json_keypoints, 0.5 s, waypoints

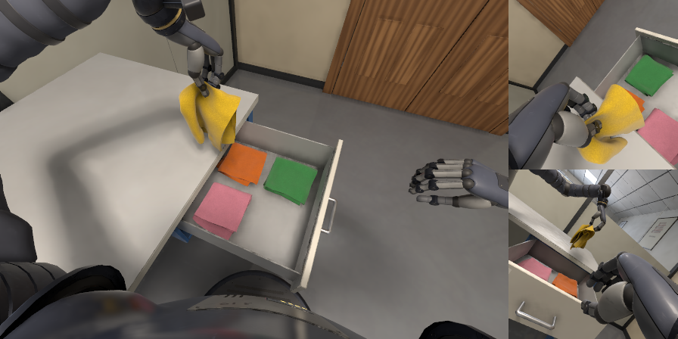R 371 -312 883, 19 62 -77, 23 73 64, 20, tips 15 29 125, 21 64 126, 4 64 125, -12 65 122, -28 67 109. L 491 168 1001, -17 11 -98, -82 53 20, 0, tips 17 -45 122, 21 -61 125, 4 -60 125, -13 -55 122, -28 -57 109. Base. Head 8 56. Camera 121 10 1272, 56 8 -83, 14 -99 0
{"right": {"points": [348.4, -385.8, 974.9, 366.4, -326.7, 870.1, 375.5, -297.2, 896.0], "thumb": [15.0, 28.8, 124.6], "index": [20.7, 64.3, 125.7], "middle": [4.2, 64.1, 125.0], "ring": [-12.1, 65.3, 121.6], "little": [-27.9, 67.0, 109.4]}, "left": {"points": [511.8, 155.3, 1118.2, 482.6, 173.2, 1002.7, 499.4, 162.5, 998.6], "thumb": [17.1, -45.0, 121.6], "index": [20.7, -61.2, 125.5], "middle": [4.1, -59.8, 124.9], "ring": [-13.0, -54.7, 121.7], "little": [-27.9, -56.9, 109.4]}, "base": [0.0, 0.0, 0.000], "head": [0.140, 0.975]}

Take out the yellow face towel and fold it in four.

{"right": {"points": [348.3, -386.0, 974.7, 366.4, -326.8, 869.9, 375.4, -297.6, 895.6], "thumb": [15.2, 28.8, 124.7], "index": [20.7, 63.8, 125.9], "middle": [4.1, 64.0, 125.1], "ring": [-12.2, 65.9, 121.6], "little": [-27.0, 67.2, 109.4]}, "left": {"points": [543.8, 248.4, 1117.0, 513.2, 266.6, 1002.0, 529.9, 256.3, 997.7], "thumb": [19.2, -67.2, 109.4], "index": [19.8, -43.7, 118.3], "middle": [4.0, -52.3, 122.0], "ring": [-13.0, -55.4, 121.6], "little": [-27.8, -57.8, 109.4]}, "base": [0.0, 0.0, -0.001]}
